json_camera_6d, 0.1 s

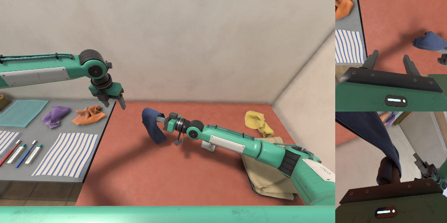R -64 25 672, -91 -27 31, -38 29 -88, 4. L -232 -27 595, 2 59 81, 98 14 -13, 69. Base. Head 0 48. Camera 1571, 0 -67 -75
{"right": {"position": [-0.064, 0.025, 0.672], "rotation": [-0.151, 0.917, 0.370, -0.382, 0.291, -0.877], "gripper": 0.004}, "left": {"position": [-0.232, -0.027, 0.595], "rotation": [0.186, -0.796, 0.576, 0.982, 0.138, -0.126], "gripper": 0.069}, "base": [0.000, 0.000, 0.000], "head": [-0.001, 0.839]}

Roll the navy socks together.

{"right": {"position": [-0.065, 0.026, 0.670], "rotation": [-0.005, 0.753, 0.657, -0.411, 0.598, -0.688], "gripper": 0.000}, "left": {"position": [-0.232, -0.027, 0.594], "rotation": [0.186, -0.797, 0.575, 0.982, 0.138, -0.126], "gripper": 0.069}, "base": [0.000, 0.000, 0.001], "head": [-0.003, 0.839]}
